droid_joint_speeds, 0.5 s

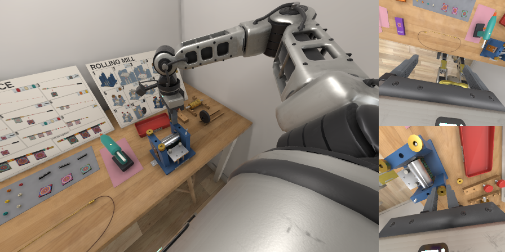R joints 111 53 -116 111 -82 77 -23, 415 -233 135, 0 0 -100, 97 -23 0, 22. L joints 136 51 -102 111 -54 102 -119, 343 207 351, 0 0 -100, 0 -100 0, 110. Torso joints 390. Base. Head -40 46. Camera 102 -51 464, 53 -45 -72, -64 -77 0

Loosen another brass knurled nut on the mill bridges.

[-0.07, 0.02, 0.09, 0.01, -0.04, 0.05, -2.07, 1.00, 0.00, 0.00, 0.00, 0.00, 0.00, 0.00, 0.00, 0.00, 0.001, 0.000, 0.000, 0.000, 0.00, 0.00]
